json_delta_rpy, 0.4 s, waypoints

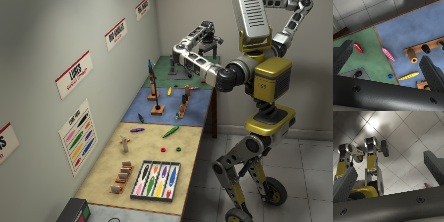R 273 -297 328, 0 0 -100, 0 -100 0, 110. L 398 -64 227, 0 0 -100, 0 100 0, 110. Base. Camera -777 1287 1033, 65 -54 -54, -68 -72 -10

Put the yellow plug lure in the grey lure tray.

{"right": {"position": {"x": -0.7, "y": -0.6, "z": 0.1}, "rotation": {"roll": 0.1, "pitch": -0.1, "yaw": 0.0}}, "left": {"position": {"x": -0.3, "y": -0.3, "z": 0.1}, "rotation": {"roll": 0.1, "pitch": 0.0, "yaw": 0.0}}, "base": {"forward": 16.2, "left": 1.3, "turn_left": 7.0}}
